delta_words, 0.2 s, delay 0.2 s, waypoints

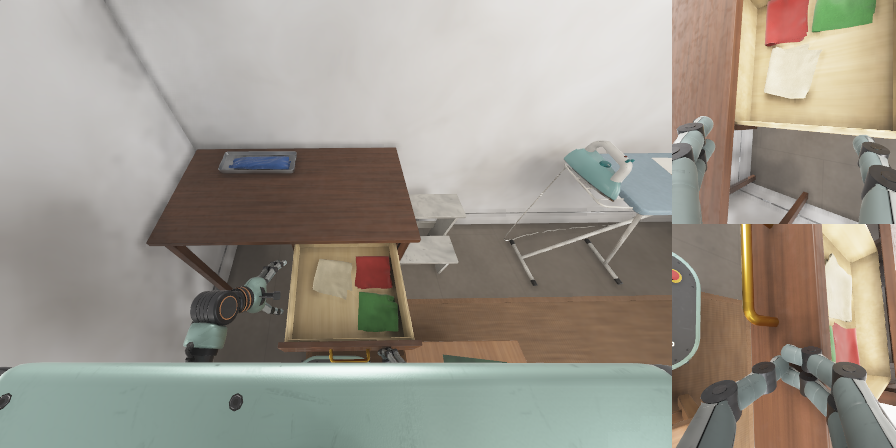R 160 857 71, -37 66 66, -1 -71 70, 0, tips 0 -4 145, 12 6 146, -12 4 146. L -175 680 239, 34 81 47, 2 50 -87, 126, tips 0 75 146, 12 -74 147, -12 -74 146. Base. Head 0 55. Camera 1600, 0 82 57, 100 0 0

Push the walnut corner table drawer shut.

R left 1 away 42 tipnear 1t500502499i500500500m500499499 L right 0 cw 1 tipright 1t500500500i500500500m500501501 B500500500 E500500
